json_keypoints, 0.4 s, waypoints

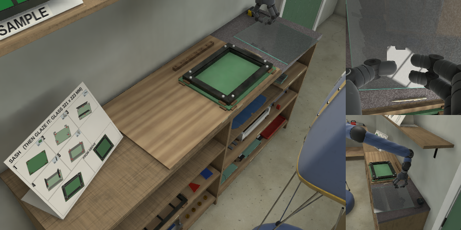R 647 -896 91, -20 3 -98, -96 17 20, 20, tips 0 -22 159, 15 21 160, -15 20 160. Base. Camera 163 823 1124, 37 -58 -73, -84 -54 0
{"arm": {"points": [670.9, -899.1, 208.3, 665.9, -899.3, 86.8, 627.3, -892.5, 95.0], "thumb": [0.0, -22.1, 158.9], "index": [15.2, 20.6, 160.3], "middle": [-15.2, 20.2, 159.7]}, "base": [0.0, 0.0, 0.000]}

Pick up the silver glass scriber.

{"arm": {"points": [669.9, -897.0, 210.5, 664.9, -897.3, 89.0, 626.3, -890.5, 97.1], "thumb": [0.0, -22.4, 159.1], "index": [15.2, 20.8, 159.9], "middle": [-15.2, 19.4, 159.6]}, "base": [6.7, -11.5, 0.000]}
